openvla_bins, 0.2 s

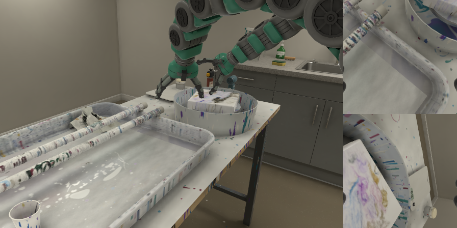R 149 -164 1152, -63 39 67, -38 -91 18, 126, tips 0 -75 146, 12 74 147, -12 74 147. L 29 -68 886, -7 62 78, 100 3 7, 126, tips 0 75 146, 12 -74 147, -12 -74 147. Camera 489, 2 -93 -38

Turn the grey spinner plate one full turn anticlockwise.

119 134 118 124 140 119 255 128 128 128 128 128 128 128 128 128 116 132 113 127 121 126 255 128 128 128 128 128 128 128 128 128
